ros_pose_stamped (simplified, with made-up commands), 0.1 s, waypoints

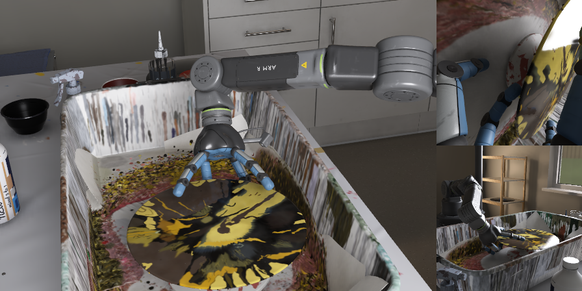R 554 364 56, -39 53 -75, 26 85 46, 150, tips 0 -52 146, 114 0 129, 0 114 129, 13 0 125. Camera 33 1162 710, 48 -73 -49, -84 -53 -3
pose: {position: {x: 0.5538, y: 0.3640, z: 0.0563}, orientation: {x: -0.076, y: -0.933, z: -0.265, w: 0.232}}
gripper: {position: 0.1501}
thumb: {thumb_x: 0.0000, thumb_y: -0.0525, thumb_z: 0.1463}
index: {index_x: 0.1142, index_y: 0.0000, index_z: 0.1286}
middle: {middle_x: 0.0000, middle_y: 0.1142, middle_z: 0.1286}
ring: {ring_x: 0.0128, ring_y: 0.0000, ring_z: 0.1246}

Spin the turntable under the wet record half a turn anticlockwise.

pose: {position: {x: 0.5468, y: 0.3729, z: 0.0563}, orientation: {x: -0.070, y: -0.934, z: -0.261, w: 0.234}}
gripper: {position: 0.1495}
thumb: {thumb_x: 0.0000, thumb_y: -0.0518, thumb_z: 0.1466}
index: {index_x: 0.1156, index_y: 0.0000, index_z: 0.1270}
middle: {middle_x: 0.0000, middle_y: 0.1156, middle_z: 0.1270}
ring: {ring_x: 0.0130, ring_y: 0.0000, ring_z: 0.1244}
